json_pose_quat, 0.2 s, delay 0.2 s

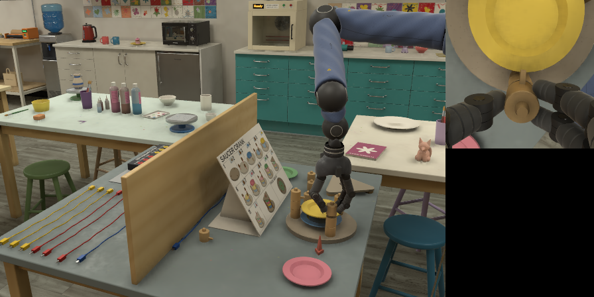R 510 17 123, -1 -3 -100, -86 -52 3, 24, tips 0 -25 176, 15 22 179, -15 21 178. Base. Camera 312 1338 786, 37 -86 -34, -92 -39 -2
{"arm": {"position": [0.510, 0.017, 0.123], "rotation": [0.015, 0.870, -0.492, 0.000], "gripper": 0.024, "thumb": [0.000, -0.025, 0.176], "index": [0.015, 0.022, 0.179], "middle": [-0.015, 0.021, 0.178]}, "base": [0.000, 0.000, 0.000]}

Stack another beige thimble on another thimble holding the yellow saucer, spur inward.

{"arm": {"position": [0.510, 0.016, 0.115], "rotation": [0.014, 0.870, -0.492, 0.001], "gripper": 0.009, "thumb": [0.000, -0.016, 0.173], "index": [0.015, 0.014, 0.176], "middle": [-0.015, 0.016, 0.177]}}
